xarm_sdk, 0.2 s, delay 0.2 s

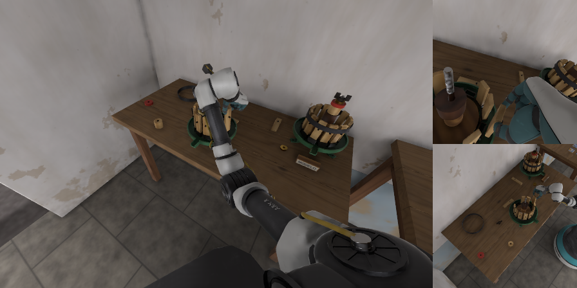R 597 -354 228, 28 6 -96, 28 -96 2, 15, tips 15 26 124, 15 68 125, 7 45 63, -10 42 56, -22 42 51. Base. Head -26 43. Camera 97 -40 632, 61 -32 -72, -44 -90 3
arm.set_servo_cartesian([597.1, -354.0, 227.8, 178.7, -16.9, 16.9])
arm.set_gripper_position(133)
arm.move_thumb(14.8, 26.5, 124.2)
arm.move_index(15.4, 68.5, 125.1)
arm.move_middle(6.8, 44.5, 63.4)
arm.move_ring(-9.7, 42.1, 55.9)
arm.move_little(-22.1, 42.1, 51.0)
base.move(0.0, 0.0, 0.0)
head.move(-25.9, 43.0)

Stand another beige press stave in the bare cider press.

arm.set_servo_cartesian([605.4, -350.8, 222.7, 178.7, -17.6, 16.0])
arm.set_gripper_position(0)
arm.move_thumb(15.7, 37.7, 121.4)
arm.move_index(16.8, 57.3, 122.2)
arm.move_middle(6.9, 44.5, 63.3)
arm.move_ring(-9.8, 42.3, 55.8)
arm.move_little(-21.8, 42.1, 50.9)
base.move(0.1, 0.0, 0.0)
head.move(-25.9, 43.1)
